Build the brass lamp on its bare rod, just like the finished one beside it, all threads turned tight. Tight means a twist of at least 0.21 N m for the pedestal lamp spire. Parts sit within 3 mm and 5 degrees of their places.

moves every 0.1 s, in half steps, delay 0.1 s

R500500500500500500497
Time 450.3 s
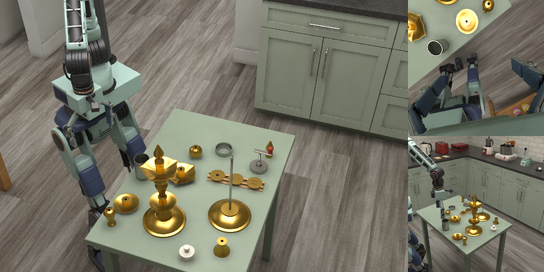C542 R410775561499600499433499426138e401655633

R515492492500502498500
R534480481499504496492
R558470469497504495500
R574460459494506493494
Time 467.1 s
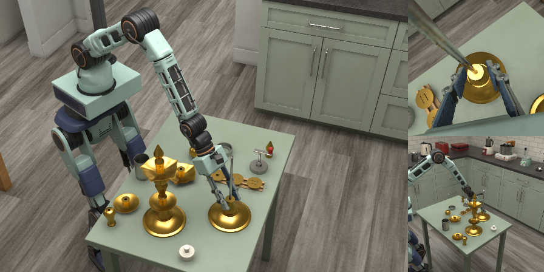C542 R524819529543582461433500426050e454693593

hold
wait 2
R486478512
R471456524500502500500
R455444536500508500500
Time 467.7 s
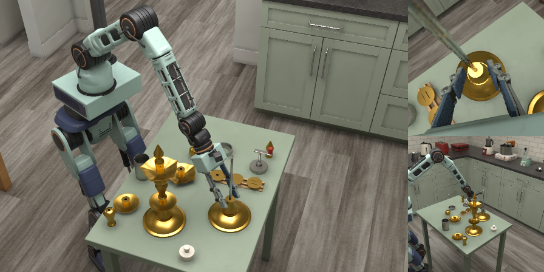C542 R521814532543582461432500426050e452688595

R445450545500516502500
R441474546500526502500
R440498542500536502500
R441510537500540500500
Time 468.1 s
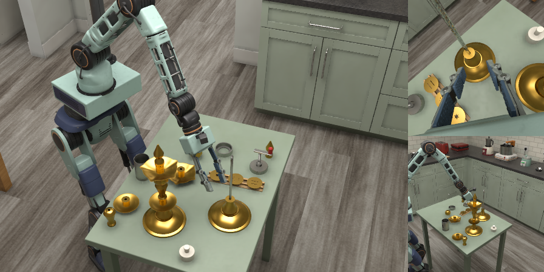C542 R508808541535582454420500440050e453679612

R443510537500538500500
R441508535500538502500
R441510535500538502500
R441510529499538502500
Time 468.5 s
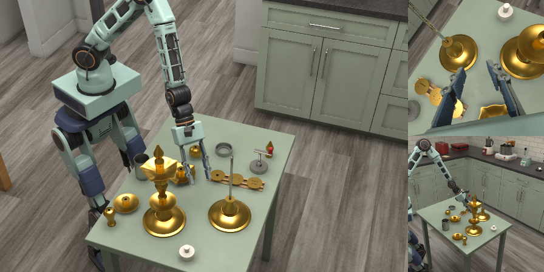C542 R496810549521582447407501464050e461679630

R437510522499540502497
R438510517499538502500
R437510514500538500500
R436510508500538500500
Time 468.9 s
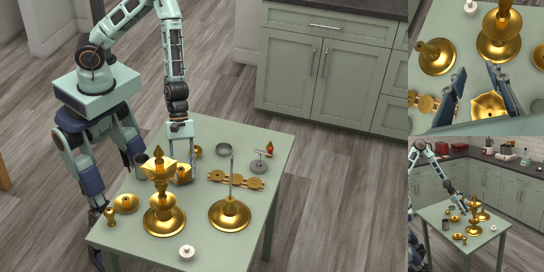C542 R482812553505582443400501493047e467685645

R435510504500538502500
R435510502499538502500
R434510500498538500500
R433510496500538500500
